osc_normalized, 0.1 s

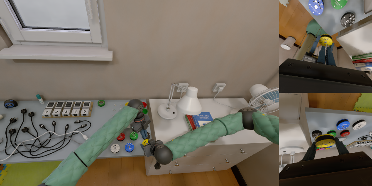R 523 248 910, 60 23 -77, -35 94 1, 59. L 546 266 975, -35 -29 -89, 64 -76 0, 5. Camera 166 377 1719, 70 -10 -70, -8 -99 7

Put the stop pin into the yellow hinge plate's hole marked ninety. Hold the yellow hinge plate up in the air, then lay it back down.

[0.003, 0.001, 0.015, -0.012, -0.003, -0.028, 0.19, -0.017, 0.000, -0.023, 0.000, 0.000, 0.000, 1.00]
